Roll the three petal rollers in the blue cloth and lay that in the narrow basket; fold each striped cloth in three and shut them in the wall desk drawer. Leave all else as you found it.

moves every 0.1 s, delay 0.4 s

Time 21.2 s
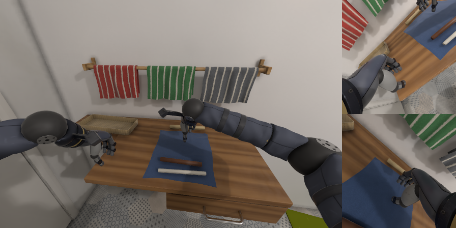C527 R517591373501600506507494600048t515516625i521579625m504579625r488579622l472581609e584558305 L442587332500600500474500403032t515477624i521430625m504429625r487429622l472427610e368547264 E505528

R506501526501501500500 L500500499
R505503527
R505503527500500500500
R504504527499500500500
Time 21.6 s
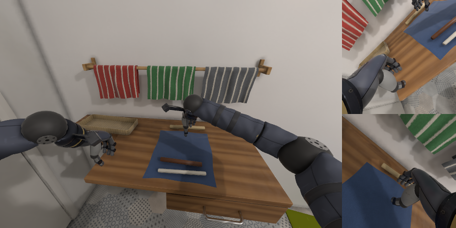C528 R519592384501600506508494600050t515515625i521579626m504579625r488580621l472582609e579558306 L442588332500600500474500403032t515477624i521430625m504429625r487429622l472427610e368547264 E505528

R503507525498500501500
R502512518498500501500
R502517510498500500500
R501516504498500500500
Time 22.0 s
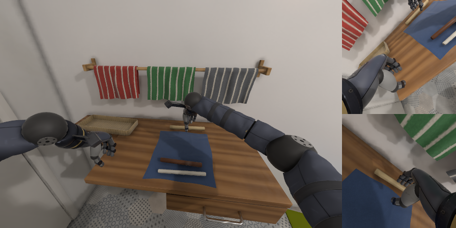C527 R521593394501600505508494600050t515515625i521579626m504579625r488580621l472582609e573558308 L442588332500600500474500403032t515477624i521430625m504429625r487429622l472427610e368547263 E505528

R500511501
R500506500499501500500
hold
R500500500500500500500
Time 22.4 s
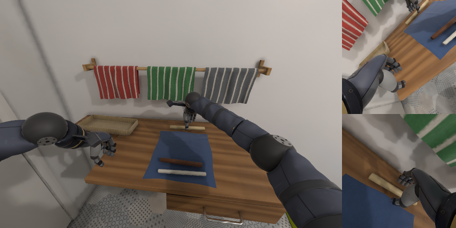C528 R522600402500600501508499600050t515515625i521579626m504579625r488580621l472582609e563560309 L442588332500600500474500403032t515477624i521430625m504429625r487429622l472427610e368547263 E505528

hold
Rt500505500i500496500m500496500r500496500l500495500
Ri500495500m500495500r500495500l500494500
Rt500505500i500495500m500495500r500495500l500494500
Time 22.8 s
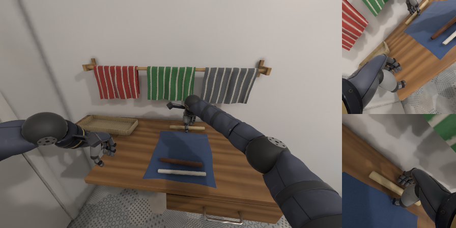C527 R522602403500600500509500600050t515515625i521579626m504579625r488580621l472582609e562561309 L442588332500600500474500403032t515477624i521430625m504429625r487429622l472427610e368547263 E505528

Rt500505500i500494500m500495500r500495500l500494500
Rt500505500i500494500m500495500r500495500l500494500
Rt500505500i500494500m500495500r500495500l500494500
Rt500505500i500494500m500495500r500495500l500495500
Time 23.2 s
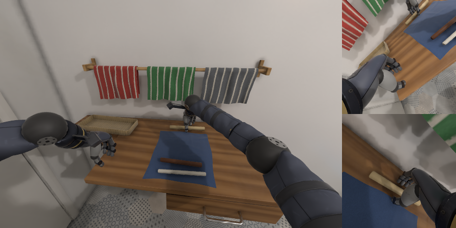C527 R522602403500600500509500600043t515518625i521576626m504576625r488577622l472577609e562561309 L442588332500600500474500403032t515477624i521430625m504429625r487429622l472427610e368547264 E505528

Rt500505500i500494500m500495500r500495500l500495500
Rt500506500i500494500m500495500r500495500l501495500
Rt500506500i500494500m500495500r500495500l501495500
Rt500506500i500498500m500495500r500495500l500495500
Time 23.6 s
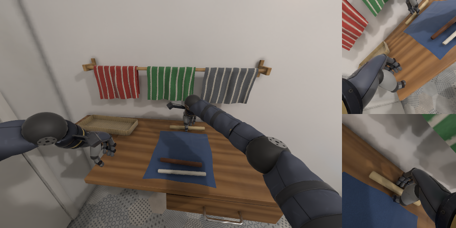C527 R522602403500600500509500600029t515524625i521568626m504569625r488570622l472569609e562561309 L442588332500600500474500403032t515477624i521430625m504429625r487429622l472427610e368547264 E505528

Rt500503499i500497499m500499500r500493500l500495500
Rt501510497i500494498m500499499r500494500
Rt501517494i500491497m500497498r500498499
Rt501521493i499490497m500496498r500497499
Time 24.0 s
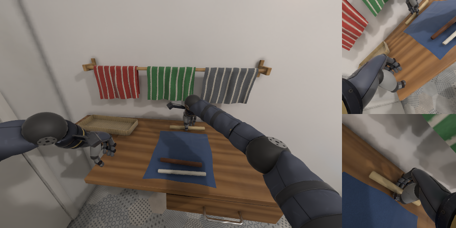C527 R522602403500600500509500600019t515529625i521563626m504563626r488564622l473563609e562561309 L442588332500600500474500403032t515477624i521430625m504429625r487429622l472427610e368547264 E505528

Rt501519494
Ri499489496r500497499
hold
Rt500518494
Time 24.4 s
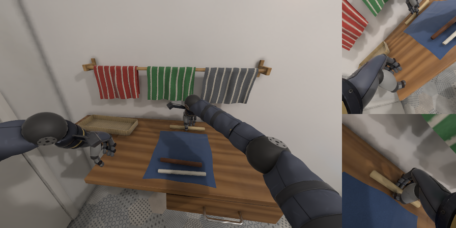C527 R522602403500600500509500600017t516530625i521562626m504562625r487560622l473559609e562561309 L442588332500600500474500403032t515477624i521430625m504429625r487429622l472427610e368547263 E505528

R500498499
R500492498
R499485495
R498482487
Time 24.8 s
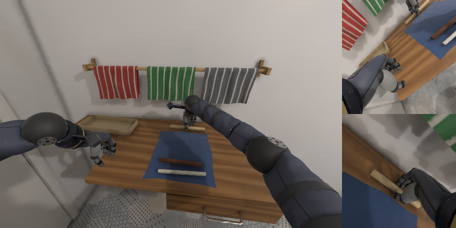C527 R522602403500600500509500600017t516531625i520562626m503562625r487560622l473558609e562561309 L442588332500600500474500403032t515477624i521430625m504429625r487429622l472427610e368547263 E505528

R497483479e522491497
R495488473
R494495469
R493500468
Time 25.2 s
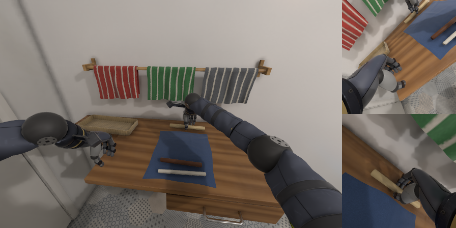C528 R522598401500600500509500600016t516531624i520563626m503562625r487560622l473558609e565559309 L442588332500600500474500403032t515477624i521430625m504429625r487429622l472427610e368547263 E505528

R493500468
R493499468t499517495
R493499467
R493500467499499500500e513500497
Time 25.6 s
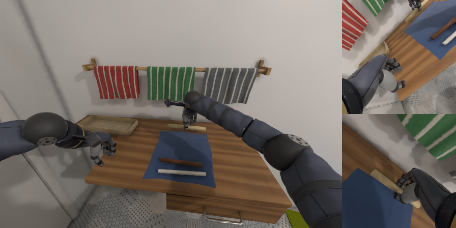C527 R520594389500600501509499600016t516531624i520563626m503562625r487560622l473558609e576558307 L442588332500600500474500403032t515477624i521430625m504429625r487429622l472427610e368547264 E505528

R493500468e511499496
R493499468e509499497
R493499468e506499498
R493499468e506499498
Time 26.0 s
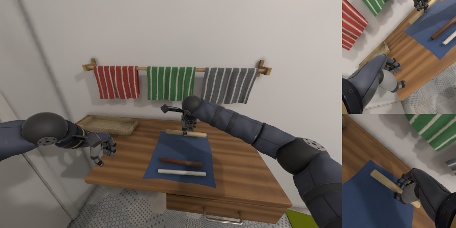C527 R517594377500600501509499600017t515531625i520562625m503562625r487561622l473558609e581559306 L442588332500600500474500403032t515477624i521430625m504429625r487429622l472427610e368547263 E505528

R493502469
R495509476
R497516484
R498518492
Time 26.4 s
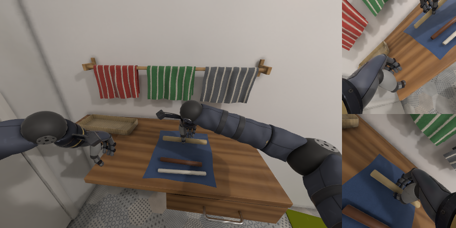C527 R514593361500600500508500600017t515530625i520562625m503562625r487561622l473558609e586558304 L442587332500600500474500403032t515477624i521430625m504429625r487429622l472427610e368547264 E505528

R499514497
R500507500
Rt498518494i500489497m501497499r501497499
R500500500
